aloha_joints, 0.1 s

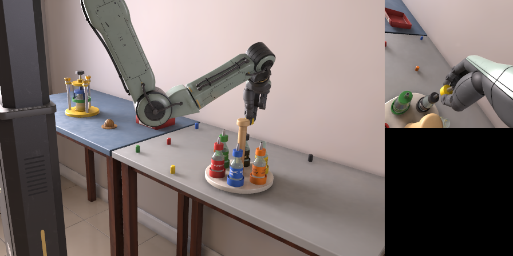R joints 22 16 104 35 -99 -51, 596 -70 192, 2 3 -100, 75 66 3, 21, tips 19 35 148, 30 75 150, 8 74 150, -13 52 68. Torso joints 744. Base. Camera -277 -937 561, 56 77 -32, 82 -58 4
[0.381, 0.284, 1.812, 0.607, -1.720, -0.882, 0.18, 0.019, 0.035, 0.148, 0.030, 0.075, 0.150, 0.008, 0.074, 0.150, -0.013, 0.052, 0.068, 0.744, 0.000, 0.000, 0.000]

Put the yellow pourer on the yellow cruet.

[0.478, 0.314, 1.717, 0.622, -1.703, -0.986, 0.05, 0.023, 0.069, 0.135, 0.028, 0.057, 0.143, 0.007, 0.058, 0.142, -0.013, 0.052, 0.068, 0.744, 0.000, 0.000, 0.000]
